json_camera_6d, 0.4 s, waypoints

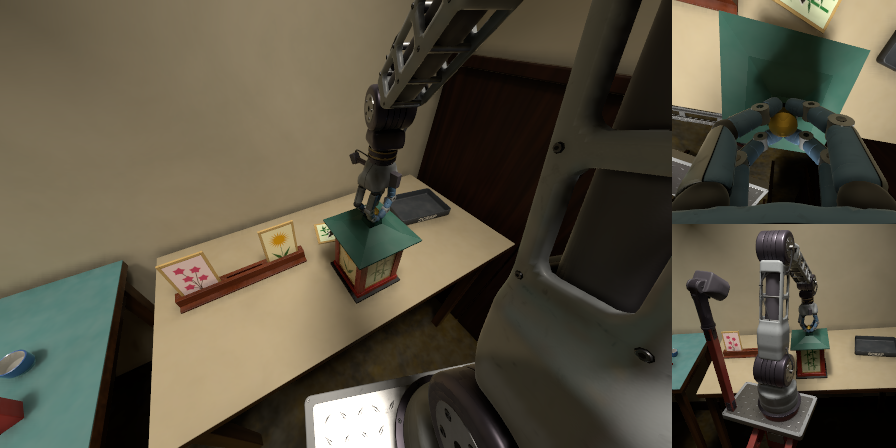R 96 -29 579, 0 72 69, 75 -46 48, 2, tips 20 -9 144, 18 9 145, -18 6 144, -18 -9 144. Base. Head -9 43. Camera 1402, 0 -73 -69
{"arm": {"position": [0.096, -0.029, 0.579], "rotation": [-0.667, -0.516, 0.538, 0.745, -0.458, 0.484], "gripper": 0.002, "thumb": [0.020, -0.009, 0.144], "index": [0.018, 0.009, 0.145], "middle": [-0.018, 0.006, 0.144], "ring": [-0.018, -0.009, 0.144]}, "base": [0.000, 0.000, 0.000], "head": [-0.164, 0.755]}

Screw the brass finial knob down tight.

{"arm": {"position": [0.096, -0.029, 0.579], "rotation": [-0.668, -0.515, 0.536, 0.744, -0.459, 0.486], "gripper": 0.034, "thumb": [0.018, -0.025, 0.146], "index": [0.018, 0.024, 0.146], "middle": [-0.018, 0.024, 0.146], "ring": [-0.018, -0.024, 0.146]}, "base": [0.000, 0.000, 0.000], "head": [-0.165, 0.755]}
